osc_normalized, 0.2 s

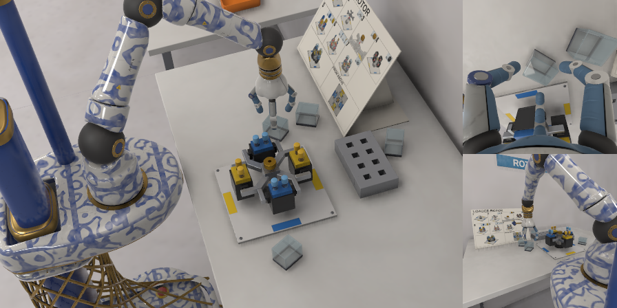R 519 106 976, -1 0 -100, 68 -73 -1, 72, tips 0 -44 146, 38 22 146, -38 22 146. Base. Camera 187 -1286 2358, 10 68 -73, 96 -26 -11

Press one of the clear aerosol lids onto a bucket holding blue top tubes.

[0.000, -0.002, -0.010, 0.000, 0.000, 0.000, -0.01, 0.000, 0.000, 0.000, 0.000, 0.000, 0.000, 0.000, 0.000, 0.000, 0.000, 0.000, 0.000]
